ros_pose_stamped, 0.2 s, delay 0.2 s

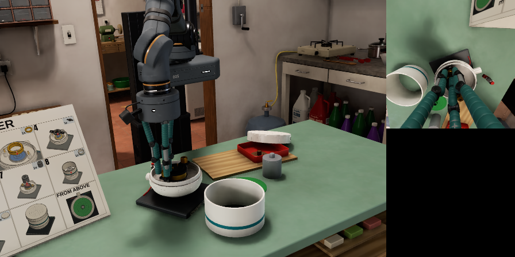R 612 -284 105, 1 0 -100, -59 -81 0, 16. Camera 1381 -588 499, -84 43 -33, 47 88 -6
pose: {position: {x: 0.6122, y: -0.2841, z: 0.1053}, orientation: {x: 0.951, y: -0.309, z: 0.003, w: 0.001}}
gripper: {position: 0.0158}

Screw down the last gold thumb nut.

pose: {position: {x: 0.6124, y: -0.2829, z: 0.1053}, orientation: {x: 0.998, y: -0.057, z: 0.001, w: -0.001}}
gripper: {position: 0.0308}
